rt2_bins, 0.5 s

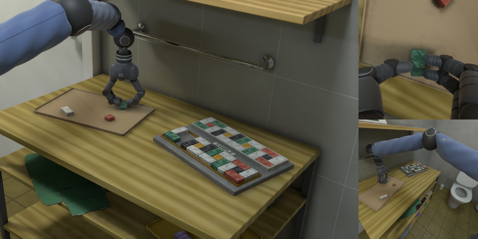R 1000 -45 19, 0 1 -100, -60 80 1, 20, tips 0 -22 159, 15 20 160, -15 20 160. Base. Camera -149 -1284 793, 69 57 -44, 66 -75 5

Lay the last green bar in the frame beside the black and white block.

0 128 128 140 128 128 128 247 128 128 128 128 128 128 128 128 128 128 128 128
